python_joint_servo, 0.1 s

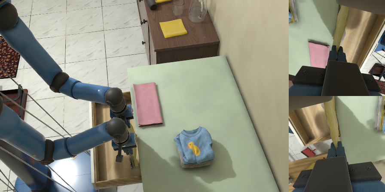R joints 0 8 110 2 -110 -87, 493 -213 959, 13 3 -99, 99 -4 13, 7. L joints -37 23 89 -4 -104 -56, 497 -81 960, 14 -3 -99, -99 3 -14, 6. Torso joints 755. Base. Camera 535 -806 2172, 4 58 -81, 99 -14 -5
right.servo_j([0.007, 0.134, 1.923, 0.028, -1.922, -1.525])
right.gripper.move(0.007)
left.servo_j([-0.645, 0.397, 1.552, -0.064, -1.820, -0.981])
left.gripper.move(0.006)
torso.move(0.755)
base.move(0.000, 0.000, 0.000)

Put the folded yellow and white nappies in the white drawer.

right.gripper.move(0.004)
left.gripper.move(0.004)
